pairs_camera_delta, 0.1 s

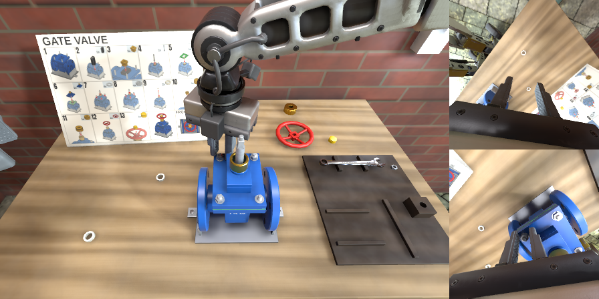R -6 3 422, 0 66 75, 92 30 -26, 20. L -284 -4 273, 0 66 75, -50 -65 57, 43. Base. Head 0 49. Camera 476, 0 -66 -75

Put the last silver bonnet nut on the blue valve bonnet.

R: position x=-2 y=+1 z=-1 rotation rx=+0.1 ry=-0.1 rz=+0.0 grip=+8 | L: position x=+0 y=+0 z=+0 | base forward=+0 left=+0 turn_left=+0.0
